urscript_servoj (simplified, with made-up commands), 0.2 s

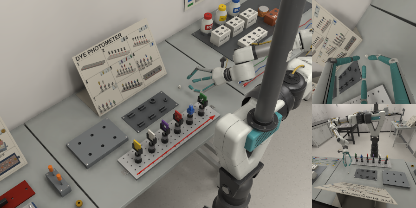R joints 90 85 -117 126 -160 26 65, 522 -286 72, 76 28 -59, -56 -20 -81, 32, tips 0 -22 199, 19 11 200, -19 11 199. Torso joints 369. Base. Camera -378 707 1406, 51 -43 -75, -65 -76 0
servoj([1.5758, 1.4755, -2.0469, 2.1974, -2.7983, 0.4478, 1.1359])
rq_move(208)
set_thumb([0.000, -0.022, 0.199])
set_index([0.019, 0.011, 0.200])
set_middle([-0.019, 0.011, 0.199])
set_torso([0.369])
set_base([0.000, 0.000, 0.0000])

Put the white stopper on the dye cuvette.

servoj([1.4114, 1.4624, -1.9094, 2.1881, -2.8610, 0.4548, 1.1782])
set_index([0.019, 0.010, 0.200])
set_base([0.000, 0.000, 0.0003])
